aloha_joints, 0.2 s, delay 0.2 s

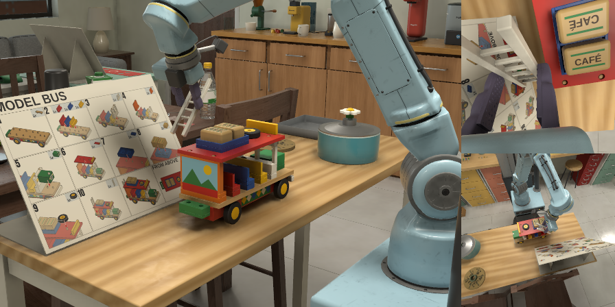R joints -31 23 -16 91 -42 87 -94, 535 92 239, 1 -38 -93, -100 0 -1, 38. Torso joints 435. Camera -273 1010 485, 59 -76 -28, -79 -62 0
[-0.541, 0.396, -0.284, 1.590, -0.725, 1.523, -1.642, 0.53, 0.435]

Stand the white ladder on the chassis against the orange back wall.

[-0.885, 0.471, -0.350, 1.631, -1.081, 1.829, -1.477, 0.00, 0.435]
